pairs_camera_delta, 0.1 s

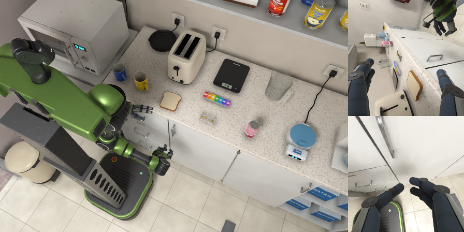R -44 225 1705, 37 -13 92, 84 47 -27, 11, tips 0 -13 143, 12 16 146, -12 15 145. L -161 -8 1515, 91 30 30, -39 34 85, 126, tips 0 75 145, 12 -74 147, -12 -74 147. Camera 2430, -1 -47 -88

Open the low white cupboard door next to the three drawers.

R: position x=+7 y=-44 z=+21 rotation rx=+8.9 ry=+3.0 rz=-5.1 grip=+23 thumb thumb_x=+0 thumb_y=-13 thumb_z=+2 index index_x=+0 index_y=+10 index_z=+1 middle middle_x=+0 middle_y=+9 middle_z=+2 | L: position x=+0 y=+0 z=+0
